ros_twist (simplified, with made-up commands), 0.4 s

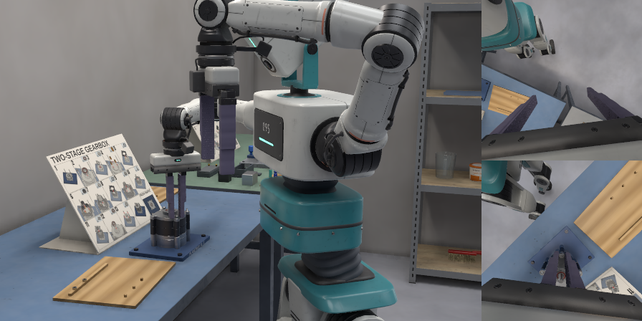R 306 -295 963, 0 0 -100, 100 7 0, 16. L 337 284 1225, 0 0 -100, 0 100 0, 128. Base. Camera 610 1371 1450, -27 -94 -20, -96 28 0

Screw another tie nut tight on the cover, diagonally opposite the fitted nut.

right_twist: {linear: {x: -0.001, y: 0.001, z: 0.000}, angular: {x: -0.01, y: -0.01, z: 2.02}}
right_gripper: {position: 0.016}
left_twist: {linear: {x: 0.000, y: 0.000, z: 0.000}, angular: {x: 0.00, y: 0.00, z: 0.00}}
left_gripper: {position: 0.128}
cmd_vel: {linear: {x: 0.000, y: 0.000}, angular: {z: 0.000}}
